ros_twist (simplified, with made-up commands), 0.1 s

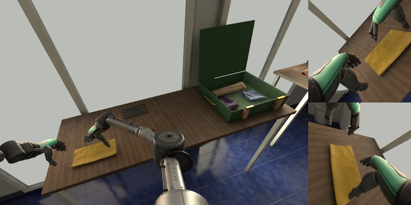R 605 -18 60, -4 -2 -100, 68 73 -4, 96, tips 15 -12 123, 21 106 124, 4 106 125, -13 107 122, -28 104 102. L 570 172 85, -4 0 -100, -96 28 4, 65, tips 15 -7 124, 21 -87 125, 4 -87 126, -13 -87 122, -28 -89 109. Base. Camera 54 -214 700, 75 -18 -63, -29 -95 -8

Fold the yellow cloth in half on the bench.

right_twist: {linear: {x: -0.022, y: 0.048, z: -0.011}, angular: {x: 0.06, y: -0.01, z: 0.62}}
right_gripper: {position: 0.096}
right_thumb: {thumb_x: 0.000, thumb_y: 0.000, thumb_z: 0.000}
right_index: {index_x: 0.000, index_y: 0.000, index_z: 0.000}
right_middle: {middle_x: 0.000, middle_y: 0.000, middle_z: 0.000}
right_ring: {ring_x: 0.000, ring_y: 0.000, ring_z: 0.000}
right_little: {little_x: 0.000, little_y: 0.000, little_z: 0.000}
left_twist: {linear: {x: -0.087, y: 0.053, z: 0.017}, angular: {x: -0.06, y: -0.26, z: -0.15}}
left_gripper: {position: 0.065}
left_thumb: {thumb_x: 0.000, thumb_y: 0.000, thumb_z: 0.000}
left_index: {index_x: 0.000, index_y: 0.000, index_z: 0.000}
left_middle: {middle_x: 0.000, middle_y: 0.000, middle_z: 0.000}
left_ring: {ring_x: 0.000, ring_y: 0.000, ring_z: 0.000}
left_little: {little_x: 0.000, little_y: 0.000, little_z: 0.000}
cmd_vel: {linear: {x: 0.000, y: 0.000}, angular: {z: 0.00}}
